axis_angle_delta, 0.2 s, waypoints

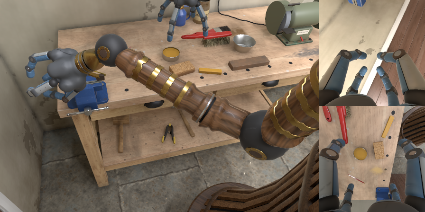R 613 -368 381, 0 0 -100, -1 100 0, 195, tips 0 -109 179, 109 0 179, 0 109 179, -109 0 179. L 793 230 430, 78 33 -53, -56 0 -83, 50, tips 0 35 179, 35 0 178, 0 -35 178, -35 0 179. Camera 207 533 969, 32 -58 -75, -86 -51 2

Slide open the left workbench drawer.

right position: 1.2 0.3 -0.5; rotation: 0.02 0.02 1.00 3.0; gripper: 17.7; thumb: 0.0 1.1 0.0; index: -1.2 0.0 0.0; middle: 0.0 -1.2 0.0; ring: 1.2 0.0 0.0
left position: -1.8 -2.6 -0.9; rotation: -0.78 -0.25 -0.58 8.6; index: 0.0 0.0 0.0; middle: 0.0 0.0 0.0; ring: 0.0 0.0 0.0
